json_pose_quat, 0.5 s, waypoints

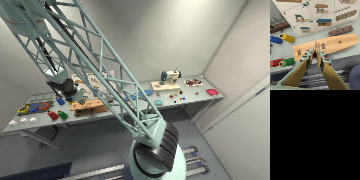R 722 34 191, 34 -15 -93, -86 -45 -24, 13. Base. Camera 30 146 850, 44 -56 -70, -79 -61 0
{"arm": {"position": [0.722, 0.034, 0.191], "rotation": [0.028, -0.831, 0.525, -0.185], "gripper": 0.013}, "base": [0.000, 0.000, 0.000]}

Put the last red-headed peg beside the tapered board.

{"arm": {"position": [0.713, 0.150, 0.163], "rotation": [-0.075, -0.863, 0.397, -0.303], "gripper": 0.000}}
